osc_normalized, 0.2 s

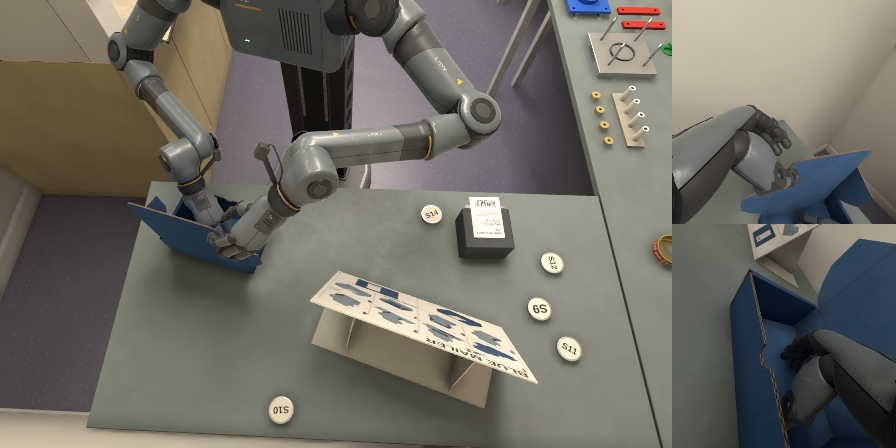R 481 -84 18, 8 -4 -100, 66 75 2, 79, tips 15 -3 123, 28 95 125, 6 91 125, -17 95 121. L 577 50 306, -4 -77 -64, -100 2 3, 29, tips 17 -24 123, 26 -70 124, 6 -70 125, -15 -70 121. Base. Camera 813 361 1020, -39 -13 -91, -30 95 -1

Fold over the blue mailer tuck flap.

[0.000, 0.000, 0.000, 0.000, 0.000, 0.000, -0.37, -0.001, -0.034, -0.001, 0.000, 0.017, -0.002, 0.000, 0.010, 0.000, 0.000, 0.000, 0.000, 0.000, 0.000, 0.000, 0.000, 0.000, 0.000, 0.38, 0.000, 0.000, 0.000, 0.000, 0.000, 0.000, 0.000, 0.000, 0.000, 0.000, 0.000, 0.000, 0.000, 0.000, 0.000]
